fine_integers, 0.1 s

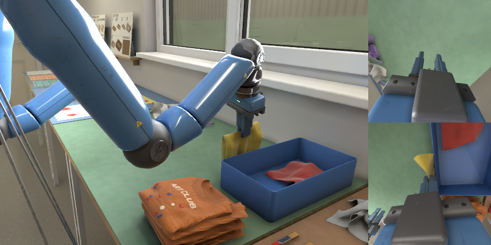R 590 -134 929, 21 18 -96, 2 -98 -18, 4. L 363 271 847, 34 0 -94, -94 0 -34, 30. Base. Camera 41 -688 1209, 51 80 -32, 84 -54 0
58973,-13390,92894,-29383,-8,-3169,357,36266,27123,84691,-20272,20322,-3541,3045,0,0,0

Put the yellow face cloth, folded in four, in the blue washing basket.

59053,-15361,92379,-29234,9,-2856,561,36270,27129,84709,-20273,20323,-3537,3045,7,19,5
